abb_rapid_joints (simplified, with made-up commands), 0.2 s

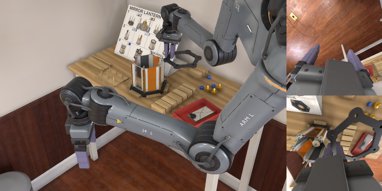R joints 3 5 64 93 -9 -98 58, 241 -622 197, -1 0 -100, -92 38 1, 17. L joints 16 -6 -21 85 1 -103 21, 496 63 247, 0 0 -100, 0 -100 0, 94. Torso joints 656. Base. Camera 282 712 917, 6 -81 -58, -100 -5 -3
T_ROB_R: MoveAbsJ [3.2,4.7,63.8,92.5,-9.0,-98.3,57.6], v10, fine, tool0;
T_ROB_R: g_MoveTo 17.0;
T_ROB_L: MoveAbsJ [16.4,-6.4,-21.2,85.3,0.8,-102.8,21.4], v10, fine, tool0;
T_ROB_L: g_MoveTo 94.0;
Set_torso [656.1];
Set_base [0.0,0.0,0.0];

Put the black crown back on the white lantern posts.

T_ROB_R: MoveAbsJ [7.2,9.3,58.5,87.5,-8.0,-99.2,59.1], v300, fine, tool0;
T_ROB_R: g_MoveTo 0.0;
Set_base [-0.1,0.0,0.0];
